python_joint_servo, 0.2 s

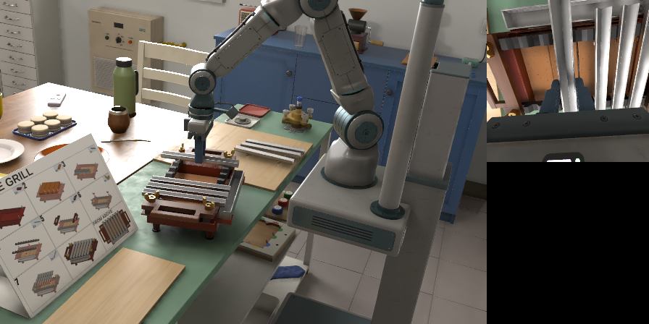R joints -35 21 -7 116 3 44 12, 441 210 169, -1 -1 -100, -25 97 -1, 23. Torso joints 501. Base. Camera -164 1429 802, 33 -84 -43, -92 -39 7
arm.servo_j([-0.612, 0.366, -0.126, 2.028, 0.057, 0.761, 0.202])
arm.gripper.move(0.023)
torso.move(0.501)
base.move(0.000, 0.000, 0.000)

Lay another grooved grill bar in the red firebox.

arm.servo_j([-0.652, 0.428, -0.129, 2.003, 0.087, 0.718, 0.200])
arm.gripper.move(0.000)
